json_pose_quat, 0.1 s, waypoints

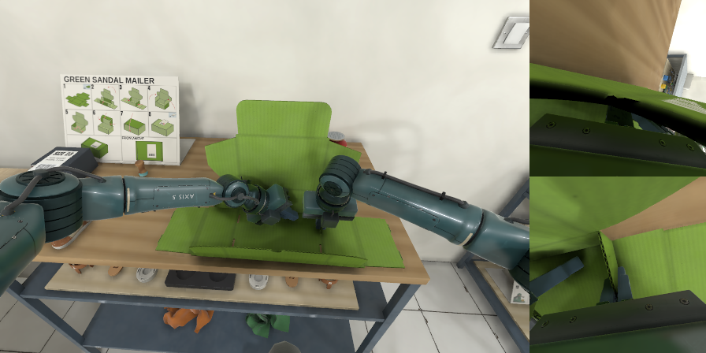R 536 -107 26, 29 0 -96, -1 -100 0, 3. L 568 -36 17, 32 -69 -65, 0 -69 73, 0. Base. Head 4 38. Camera 112 7 497, 79 6 -61, 7 -100 0
{"right": {"position": [0.536, -0.107, 0.026], "rotation": [0.000, 0.989, -0.003, 0.146], "gripper": 0.003}, "left": {"position": [0.568, -0.036, 0.017], "rotation": [0.390, 0.907, 0.063, 0.147], "gripper": 0.000}, "base": [0.000, 0.000, 0.000], "head": [0.072, 0.659]}

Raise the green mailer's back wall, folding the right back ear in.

{"right": {"position": [0.539, -0.112, 0.012], "rotation": [0.001, 0.991, -0.009, 0.137], "gripper": 0.000}, "left": {"position": [0.568, -0.033, 0.008], "rotation": [0.381, 0.912, 0.061, 0.138]}, "base": [0.000, 0.000, -0.001], "head": [0.070, 0.659]}
